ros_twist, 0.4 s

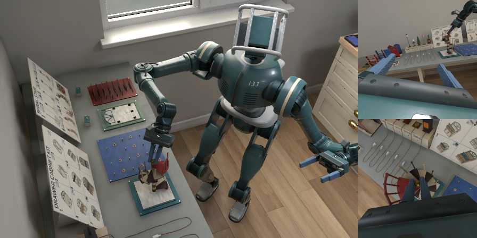R 606 -105 235, 61 14 -78, 22 -98 -1, 14. L 318 435 287, 86 -51 -7, -49 -77 -41, 110. Base. Camera 1294 454 1411, -58 -38 -73, -58 82 4

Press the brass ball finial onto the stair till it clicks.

right_twist: {linear: {x: 0.001, y: 0.001, z: 0.031}, angular: {x: 0.00, y: 0.00, z: 0.00}}
right_gripper: {position: 0.000}
left_twist: {linear: {x: 0.000, y: 0.000, z: 0.000}, angular: {x: 0.00, y: 0.00, z: 0.00}}
left_gripper: {position: 0.110}
cmd_vel: {linear: {x: 0.000, y: 0.000}, angular: {z: 0.000}}
